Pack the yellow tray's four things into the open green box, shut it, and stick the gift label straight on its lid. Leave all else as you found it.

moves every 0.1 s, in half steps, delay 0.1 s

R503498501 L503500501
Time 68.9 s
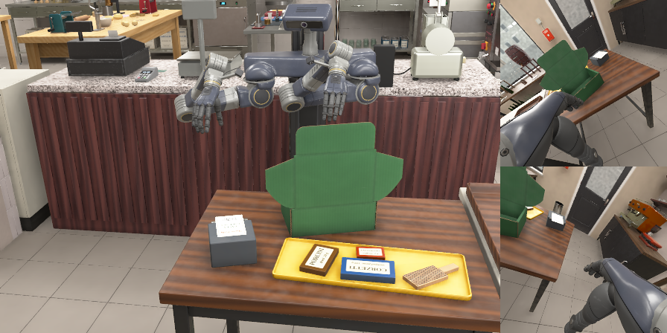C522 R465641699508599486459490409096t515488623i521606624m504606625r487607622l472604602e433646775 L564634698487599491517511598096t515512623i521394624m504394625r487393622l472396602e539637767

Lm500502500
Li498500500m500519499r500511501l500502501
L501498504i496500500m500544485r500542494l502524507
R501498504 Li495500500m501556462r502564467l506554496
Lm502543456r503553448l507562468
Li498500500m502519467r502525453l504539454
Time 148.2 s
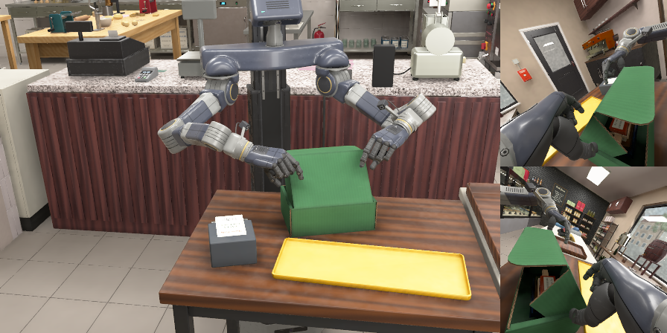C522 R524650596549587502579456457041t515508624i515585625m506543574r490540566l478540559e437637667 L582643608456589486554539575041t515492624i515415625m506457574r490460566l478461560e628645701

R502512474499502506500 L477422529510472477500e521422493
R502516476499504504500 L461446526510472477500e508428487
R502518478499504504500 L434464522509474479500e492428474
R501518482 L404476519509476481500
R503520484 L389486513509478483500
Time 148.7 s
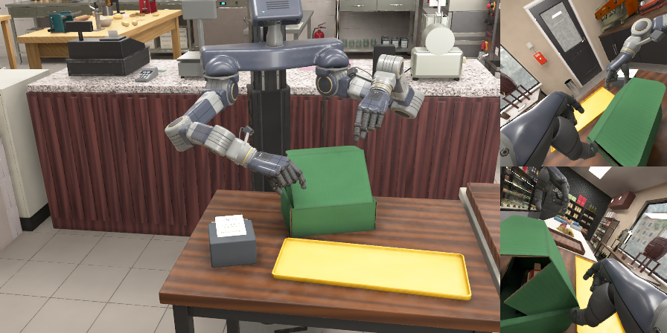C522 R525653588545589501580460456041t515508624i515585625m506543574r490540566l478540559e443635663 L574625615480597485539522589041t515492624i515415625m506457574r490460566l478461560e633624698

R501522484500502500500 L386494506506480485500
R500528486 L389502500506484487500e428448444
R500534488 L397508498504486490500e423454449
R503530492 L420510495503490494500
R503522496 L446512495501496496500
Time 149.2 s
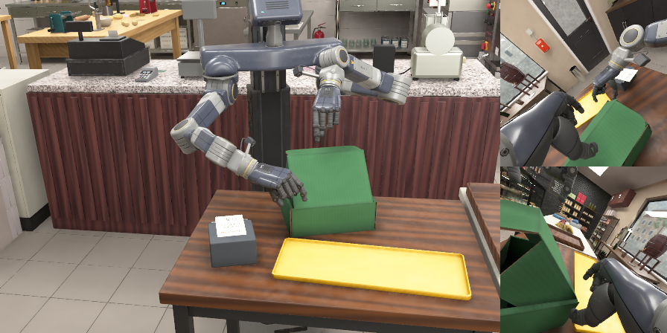C522 R525661584545589501580460455041t515508624i515585625m506543574r490540566l478540559e448636662 L545624616496599489525512596041t515492624i515415625m506457574r490460566l478461560e616609684

L474506498
R502502502 L494502501500500500500
hold
hold
hold
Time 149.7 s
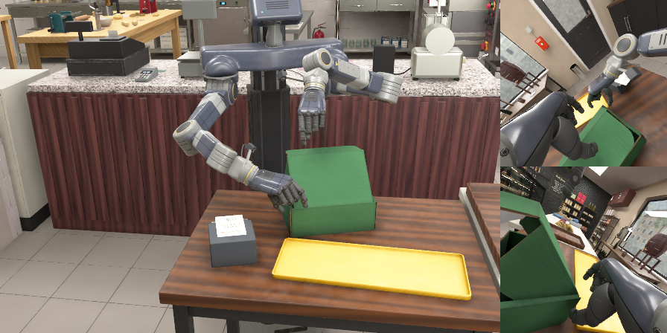C522 R525664583545589501580460455041t515508624i515585625m506543574r490540566l478540559e449638662 L538626615498599490524510597041t515492624i515415625m506457574r490460566l478461560e609608680

L500498502
hold
R499496504
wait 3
R501510508 L499516508
R502522512 L496534514
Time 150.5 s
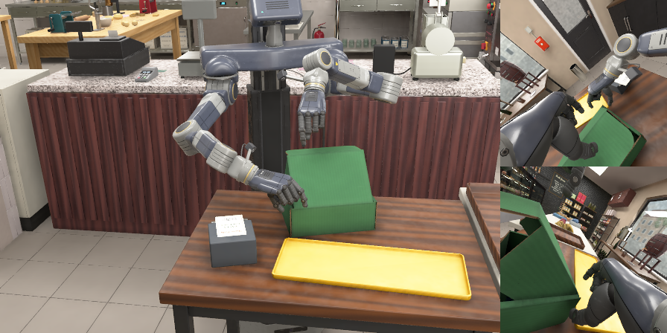C522 R525664583545589501580460455041t515508624i515585625m506543574r490540566l478540559e449638662 L538626615498599490524510597041t515492624i515415625m506457574r490460566l478461560e609608680

R500530514 L495548515
R499530516500502500500 L496554514498502502500
R500526512 L498552510491502503500e521534509
R501514508 L501546504483500503500e526532512
R499506504e500496498 L505542495479500505500
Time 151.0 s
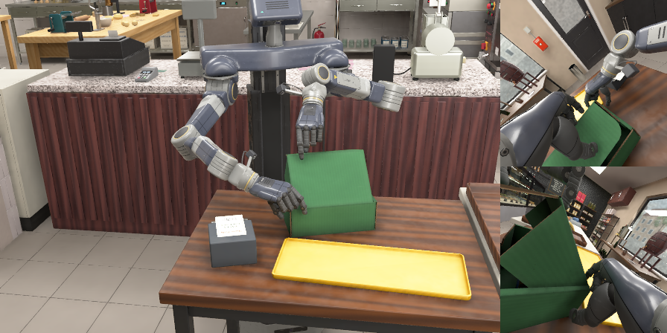C522 R525671586545589501580460454041t515508624i515585625m506543574r490540566l478540559e447643664 L537638617497599487524513596041t515492624i515415625m506457574r490460566l478461560e613615682

L505544485479500507500t500499500
L505544481485500506500t500498500
L505546483489500502500
L506550491483498503500t500496500
R500498500 L505544507475500506500t498495500m500500503
